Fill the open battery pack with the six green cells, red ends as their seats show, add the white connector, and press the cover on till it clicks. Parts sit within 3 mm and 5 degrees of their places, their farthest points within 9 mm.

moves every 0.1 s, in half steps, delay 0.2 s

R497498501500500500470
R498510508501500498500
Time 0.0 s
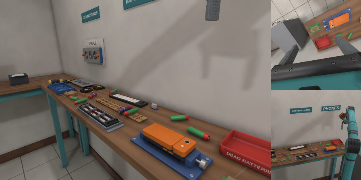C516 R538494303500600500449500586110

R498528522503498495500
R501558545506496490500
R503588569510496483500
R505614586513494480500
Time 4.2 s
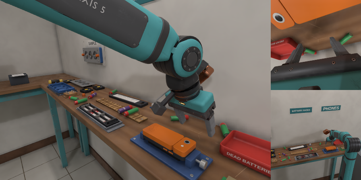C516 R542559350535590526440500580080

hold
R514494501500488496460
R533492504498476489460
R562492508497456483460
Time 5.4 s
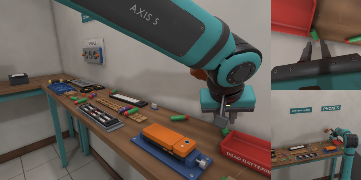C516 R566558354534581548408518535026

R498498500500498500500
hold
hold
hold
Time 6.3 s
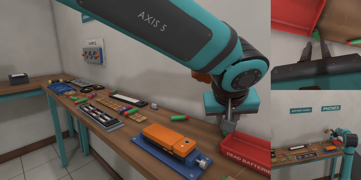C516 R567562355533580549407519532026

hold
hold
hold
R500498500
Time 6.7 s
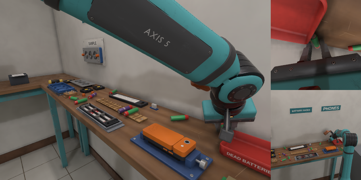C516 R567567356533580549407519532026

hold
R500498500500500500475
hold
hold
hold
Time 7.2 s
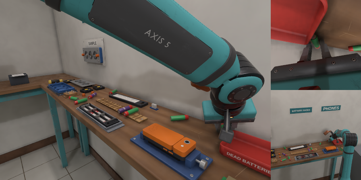C516 R568567357533580549407519532026

hold
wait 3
R488482503
R475466507500504500500
R452444510500512498500
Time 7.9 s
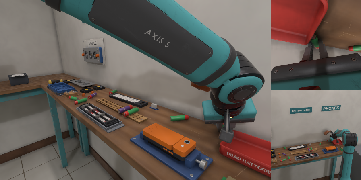C516 R568567357533580549407519532017

R432432512500522500500
R414432516500534500500
R407440518500544502500
R404454521500550504500
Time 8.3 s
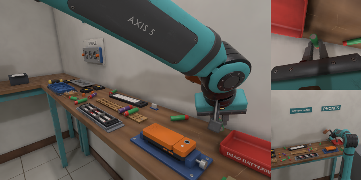C516 R558557359538581546411519541017

R409470523500554506500
R413482525501556506500
R415492524501556506500
R416494525502558506500
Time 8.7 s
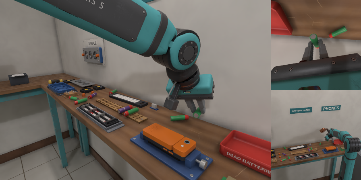C516 R543552362547582533426517565017

R413494525504562505500
R408494526505564506500
R400494527506570506500
R386494531506578508500
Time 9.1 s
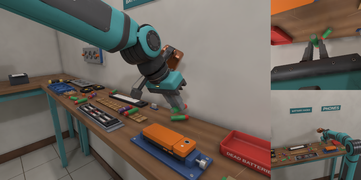C516 R529551367553583516452513587017

R374496536507586507500
R363496541507594507500
R354498542508598506500
R349500543511602506500
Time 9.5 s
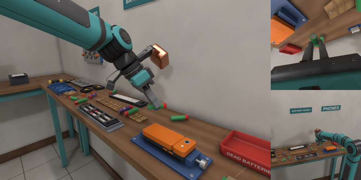C516 R512551372553585498488509599017

R349510542511602504500
R358522539512598502500
R376530534510588503500
R406534524506570503500
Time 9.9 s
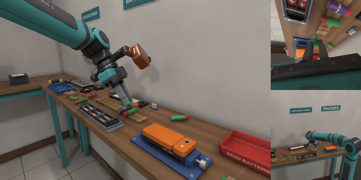C516 R488551379544587476543503590017

R438530515505548503500
hold
R486508501
R496502500501504502500
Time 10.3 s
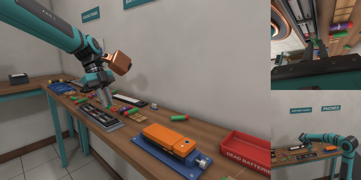C516 R473557383532588465574500567017

hold
hold
hold
hold
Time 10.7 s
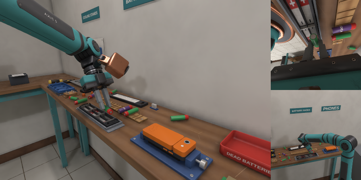C516 R472557383531588464575500566017

R500496496
hold
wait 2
R499504498496500495500
R498508496492500493500
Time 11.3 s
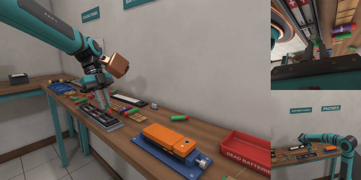C516 R472557383531588464575500566017

R498516496488500488500
R498520496485500487500
R498524496489500490500
R498524496
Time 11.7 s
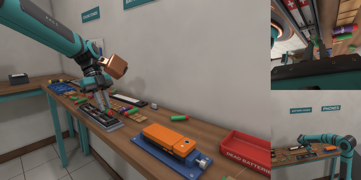C516 R472560383535584459575500566017

R499518496497500497500
hold
hold
hold
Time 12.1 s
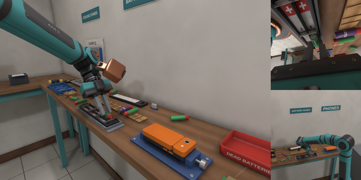C516 R472563383538582457575500566017

R499498498500500500510
R499498498500500500507
hold
hold
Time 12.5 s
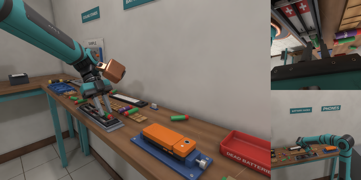C516 R472563383538582456575500566024

R500496496
R502490495
R504482492
R505476492
R505476492
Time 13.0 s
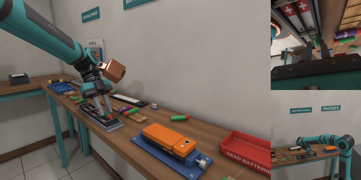C516 R473563383538582456575500566024

R505482492
hold
hold
hold
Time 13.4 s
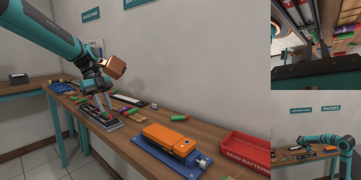C516 R473560382538582456575500566024

hold
R499506498500500500476
R499516498
R500522496
R500524496
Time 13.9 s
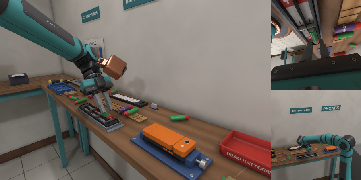C516 R473561382538582456575500566000

hold
hold
R501506497
R499500498
R499498498
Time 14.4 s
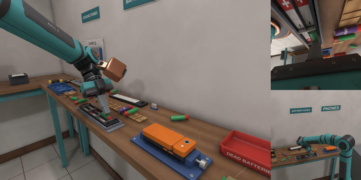C516 R473562381538581456575500566000

hold
hold
R492482507505500502540
R485466516508500505540
R482452526516500513540
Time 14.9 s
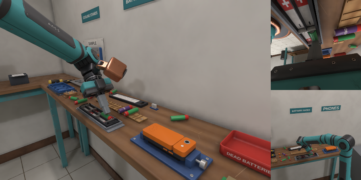C516 R473561382538582457575500566012

R488450530523500521540
R518462529533500528539
R547476523535500530500
R573490518537500531500
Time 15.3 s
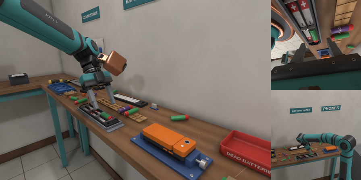C516 R472555387529589466575500566081

R586498514538500531500
R588502513538500530500
R584502511535500529500
R570502510528500521500
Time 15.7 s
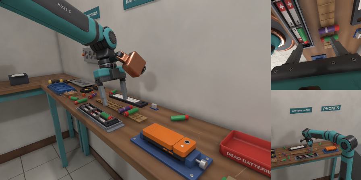C516 R485554390512598486575501566080

R552500506521500516500
R530500504
hold
R504498498503502500500
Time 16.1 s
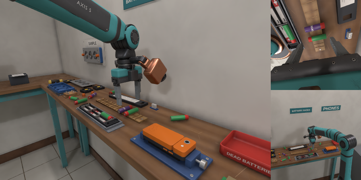C516 R494555391500600499575500566080

hold
hold
R498498499500500500500
hold
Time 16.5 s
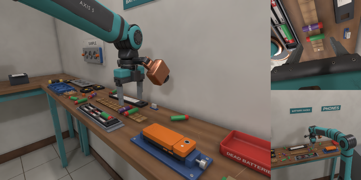C516 R495555391500600500576500565080

R498502499
R498518496
R497538495500498500500
R497548495
R497546497
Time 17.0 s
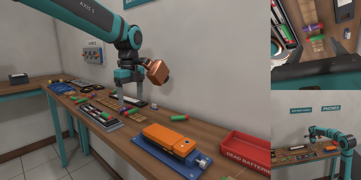C516 R495557391500600500576500565080

R498530499
R500516497
hold
R500498497
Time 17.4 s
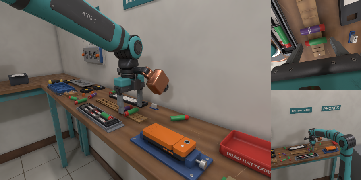C516 R495564391500600500575500566080

hold
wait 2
R498498499500500500460
R498498499500500500460
R498498499500500500460
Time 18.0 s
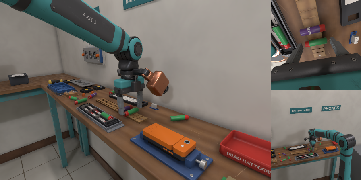C516 R495564391500600500575500566068

R499498499500500500490
R500498497500500500490
R500498497500500500490
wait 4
R499476499500492500500
R494454500500480500500
R474436508503450500500
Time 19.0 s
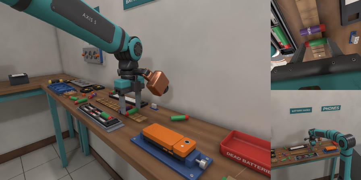C516 R495564391500600499575500567064

R445434520501420501500
R409452534500396500500
R380474546500382500500
R363492552500378500500
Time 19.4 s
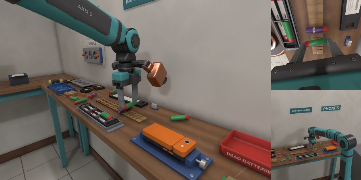C516 R488554394500600500545500589064

R357498552501378502500
R359506553502380502500
R368512549502386502500
R392516539501406502500
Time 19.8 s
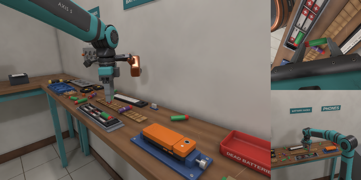C516 R468553402501600499485501599064

R420516529501432503500
R454512514501460503500
R478506506
hold
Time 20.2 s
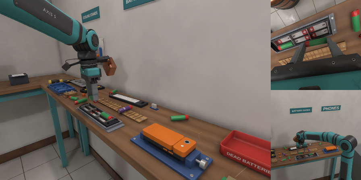C516 R451556409501600500438501579064

hold
hold
hold
R500514497
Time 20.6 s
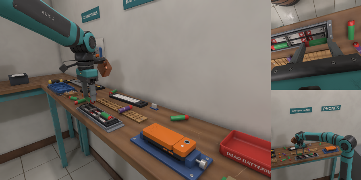C516 R449557409500600500434500576064

R500530497
R500540497
R498538499501498498500
R498534496
R498528496
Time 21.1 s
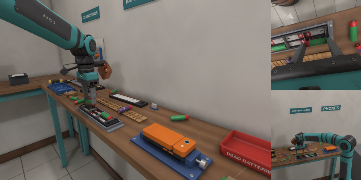C516 R449562409500600500434500576064

R500522497500500500500
hold
hold
R500506497
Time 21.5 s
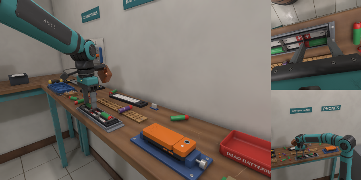C516 R449564409500600501434499575064

R500500497
R500498497
hold
hold
R500498497499500499516
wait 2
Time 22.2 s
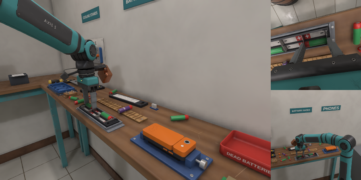C516 R450564409500600500434500575079

hold
R500492497500502500500
R498478499500506500500
R497460500500518500500
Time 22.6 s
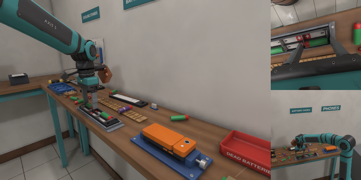C516 R449564409500600500434500575080

R491446508501544498500
R481444520501574498500
R465460539500598500500
R451476557500612500500
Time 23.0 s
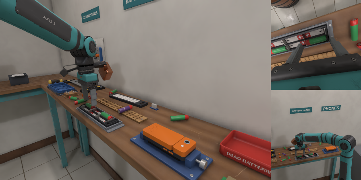C516 R448557410500600500451500587080

R441492569500616500500
R435498574500616500500
R437504573502614500500
R442508568500606500500
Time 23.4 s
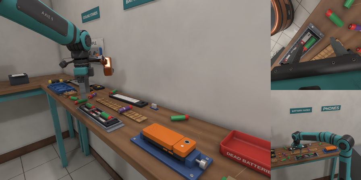C516 R441555419500600500505500600080

R452508556501588502500
R463508539501564502500
R478502521501538502500
hold
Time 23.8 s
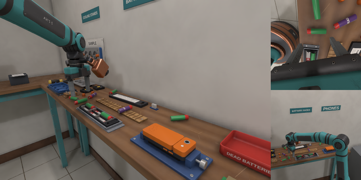C516 R432557430500600500558500581080

R496498501500506500500
hold
hold
hold
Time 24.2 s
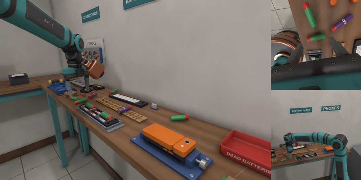C516 R430557432500600500568500574080

R500518497
R501538499500502500500
R501552499
R500548497
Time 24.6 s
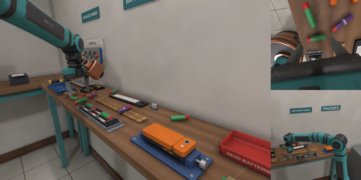C516 R430559432500600500568500574080

R500530497
R499514496
hold
R499498499
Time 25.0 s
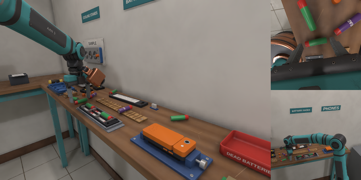C516 R430566432500600500568500573080

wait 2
R499496499500500500460
R500496497500500500460
R500498497500500500460
R500498497501500499490
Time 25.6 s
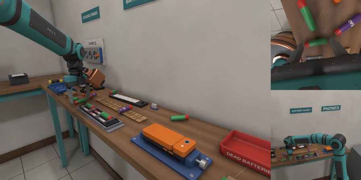C516 R430566432500600500568500573064

R499498499501500499490
R499498499500500500490
hold
hold
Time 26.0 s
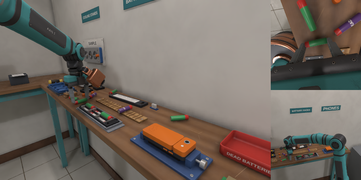C516 R430566432500600500568500573064

hold
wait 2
R500474497500494500500
R503450492500484500500
R518422472501458499500
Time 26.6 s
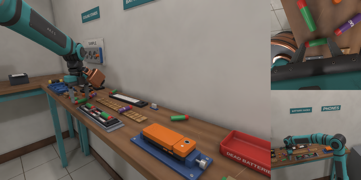C516 R430566433500600499568500573064

R535412446502430499500
R560428414501412502500
R578458386500406500500
R591482370500408500500
